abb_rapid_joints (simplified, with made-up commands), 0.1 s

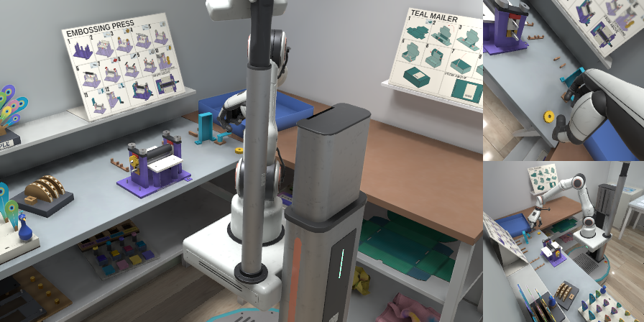R joints 54 14 108 29 59 -115, 471 -357 79, 1 -7 -100, 96 28 -1, 26, tips 23 33 154, 23 99 157, 9 62 105, -14 57 94, -30 56 84. Torso joints 401. Base. Camera -752 971 889, 60 -66 -46, -73 -68 2
MoveAbsJ [54.3,13.5,108.4,28.6,59.2,-114.9], v10, fine, tool0;
g_MoveTo 26.1;
Set_thumb [23.1,33.3,154.3];
Set_index [23.5,99.5,156.8];
Set_middle [9.1,62.0,105.2];
Set_ring [-13.6,56.7,94.1];
Set_little [-30.0,55.9,84.3];
Set_torso [400.9];
Set_base [0.0,0.0,0.0];

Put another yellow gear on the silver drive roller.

MoveAbsJ [56.6,19.4,105.3,30.2,61.5,-118.6], v300, fine, tool0;
g_MoveTo 26.3;
Set_thumb [23.2,33.6,154.3];
Set_middle [9.1,62.0,105.3];
Set_ring [-13.7,56.7,94.2];
Set_little [-30.0,55.8,83.8];
